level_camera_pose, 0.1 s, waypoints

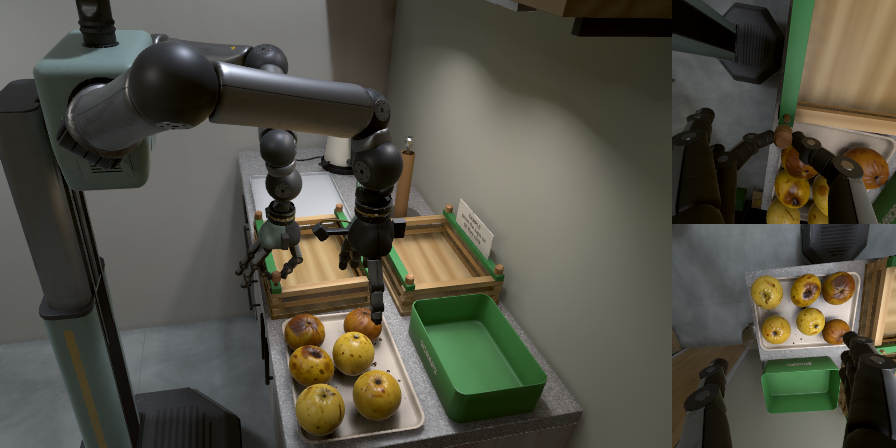R 79 561 704, 0 100 0, -21 0 98, 126, tips 0 -75 145, 23 74 147, 0 74 147, -23 74 147. L -101 724 942, -7 100 -2, 95 7 30, 15, tips 0 16 144, 23 -83 143, 0 -17 145, -23 -78 145. Base. Camera 863, 3 53 85, 100 -5 0
R520640426500600500479500598126t500500500i500500500m500500500r500500500 L475681485493600498595507530015t500500500i500500500m500500500r500500500 B500500500

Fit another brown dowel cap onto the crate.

L474682488493600498595507530000t500477488m500535480r500499500
